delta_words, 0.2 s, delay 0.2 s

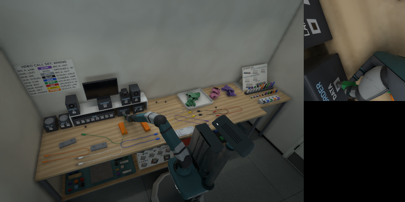R -241 1241 1186, -75 9 65, 14 99 3, 1, tips 15 35 124, 16 57 125, 7 45 62. Base. Camera 1282, 2 66 75, 100 -3 0

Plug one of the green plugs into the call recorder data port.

R left 2 down 2 away 2 tipaway 0 close 1t502517494i503484494m500500500 B500500500
